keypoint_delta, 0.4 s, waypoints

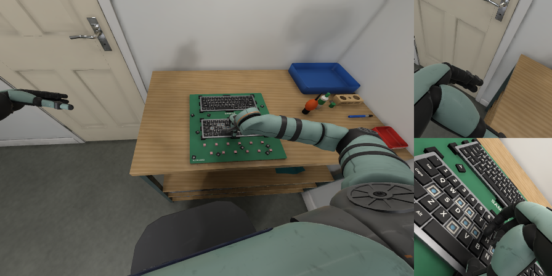R 126 521 377, 0 100 0, -7 0 100, 23, tips 13 14 90, 14 62 92, 5 37 62. L -338 257 260, 68 57 46, 70 -33 -63, 81, tips 13 10 103, 18 -89 104, 3 -89 105. Camera 1359, 3 84 54, 100 -3 0

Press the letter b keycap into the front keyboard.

R501480490503496461500504507t500485512i499519512m500500500 L500500500501500500501500500
